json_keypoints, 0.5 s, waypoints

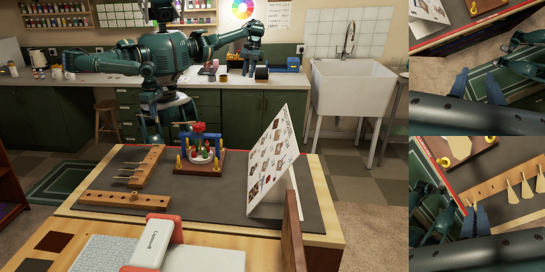R 375 -226 227, 0 0 -100, 60 -80 0, 4. L 400 272 330, 8 -31 -95, -97 -26 0, 32. Base. Camera 1513 -604 734, -77 43 -47, 50 86 -5
{"right": {"points": [375.2, -226.0, 347.2, 368.1, -216.1, 227.2, 382.4, -235.2, 227.1]}, "left": {"points": [390.6, 308.9, 443.6, 375.1, 265.4, 329.8, 425.6, 278.8, 329.8]}, "base": [0.0, 0.0, 0.000]}

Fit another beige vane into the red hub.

{"right": {"points": [457.5, -129.3, 375.9, 457.1, -116.6, 256.2, 458.2, -136.6, 255.7]}, "left": {"points": [390.9, 309.0, 443.9, 375.4, 265.4, 330.2, 425.8, 278.8, 330.1]}, "base": [0.1, 0.1, 0.000]}
